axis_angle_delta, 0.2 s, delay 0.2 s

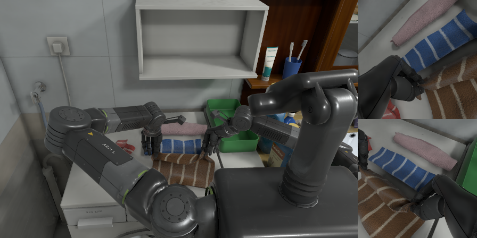R 491 77 64, -33 40 -86, 94 24 -25, 0, tips 15 37 125, 20 51 126, 4 50 126, -13 47 122, -28 49 109. L 489 269 63, -25 0 -97, -97 -5 25, 0, tips 13 -36 125, 22 -51 126, 4 -50 126, -12 -47 122, -28 -49 110. Base. Camera -301 249 786, 81 -7 -58, -6 -100 3

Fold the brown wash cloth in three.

right position: -0.3 -0.6 -2.0; rotation: -0.50 0.85 0.15 3.2; thumb: 0.3 2.7 -1.2; index: -0.1 -1.4 -0.7; middle: 0.0 -0.7 -0.3; ring: 0.0 0.1 0.0; little: 0.0 0.0 0.0
left position: -0.4 -0.5 -2.0; rotation: 0.19 0.80 0.58 4.4; thumb: 0.5 -3.0 -1.3; index: -0.3 1.6 -0.7; middle: 0.1 0.8 -0.4; ring: 0.0 -0.1 0.0; little: 0.0 -0.1 0.0
base: 0.0 0.0 0.0
